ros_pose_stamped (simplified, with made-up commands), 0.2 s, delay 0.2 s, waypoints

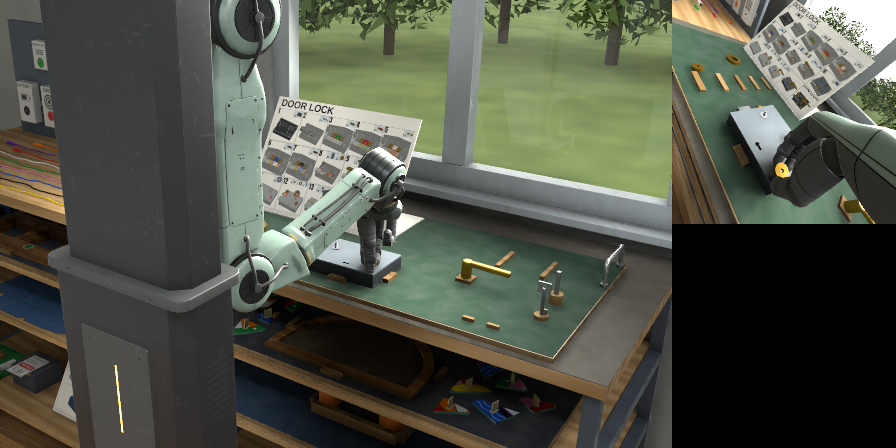R 489 -3 66, -1 1 -100, 89 46 0, 17, tips 18 35 148, 31 70 150, 8 72 150, -13 48 78. Base. Camera -800 -758 735, 78 51 -37, 55 -83 1
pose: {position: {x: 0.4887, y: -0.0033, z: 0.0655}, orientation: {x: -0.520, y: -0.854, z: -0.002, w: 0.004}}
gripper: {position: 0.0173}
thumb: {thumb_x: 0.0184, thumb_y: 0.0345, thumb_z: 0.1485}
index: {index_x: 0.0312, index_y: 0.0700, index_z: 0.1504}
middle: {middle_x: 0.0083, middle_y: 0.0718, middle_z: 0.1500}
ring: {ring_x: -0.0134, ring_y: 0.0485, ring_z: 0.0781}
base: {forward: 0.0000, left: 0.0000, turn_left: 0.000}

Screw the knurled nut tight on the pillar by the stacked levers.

pose: {position: {x: 0.4880, y: -0.0044, z: 0.0663}, orientation: {x: -0.634, y: -0.774, z: -0.002, w: -0.002}}
gripper: {position: 0.0016}
thumb: {thumb_x: 0.0209, thumb_y: 0.0529, thumb_z: 0.1437}
index: {index_x: 0.0291, index_y: 0.0600, index_z: 0.1466}
middle: {middle_x: 0.0073, middle_y: 0.0611, middle_z: 0.1454}
ring: {ring_x: -0.0134, ring_y: 0.0485, ring_z: 0.0741}
base: {forward: -0.0001, left: 0.0000, turn_left: -0.001}
